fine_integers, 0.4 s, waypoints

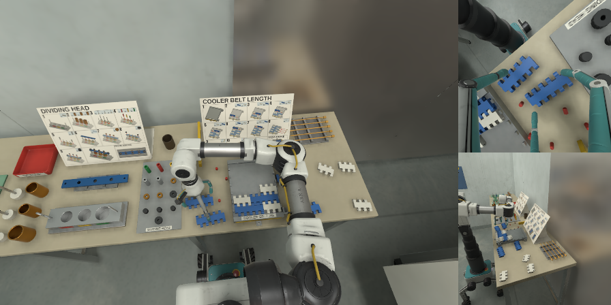R 356 82 50, -18 -9 -98, 90 39 -20, 131, tips 0 -72 200, 62 36 200, -62 36 200. Base. Head -6 60. Camera 69 -10 995, 49 -5 -87, -10 -99 0
35627,8222,5015,-16565,-25272,2638,13111,0,-7237,19982,6207,3586,19970,-6225,3580,19955,0,0,0,-1003,10504

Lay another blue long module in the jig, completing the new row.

35619,8194,2147,-16530,-25243,2512,13169,0,-7259,19979,6240,3599,19966,-6260,3595,19950,-3,-6,-1,-1001,10504
